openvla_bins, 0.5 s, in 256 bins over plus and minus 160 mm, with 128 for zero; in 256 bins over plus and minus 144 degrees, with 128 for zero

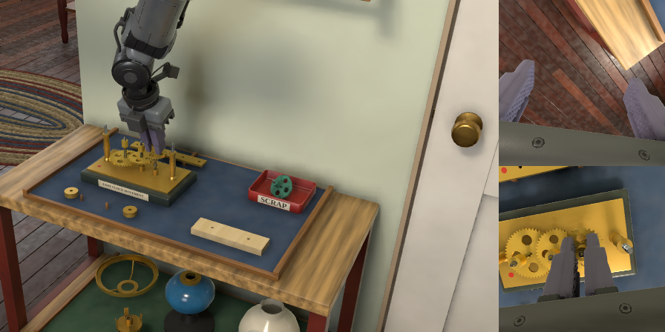R -192 -43 1288, 8 67 74, 91 25 -32, 12. L -547 -222 1338, 8 90 43, 31 39 -87, 94. Base. Camera 723, 6 -87 -50

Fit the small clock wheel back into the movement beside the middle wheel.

127 134 131 128 128 128 0 128 128 128 128 128 128 255 128 128 128
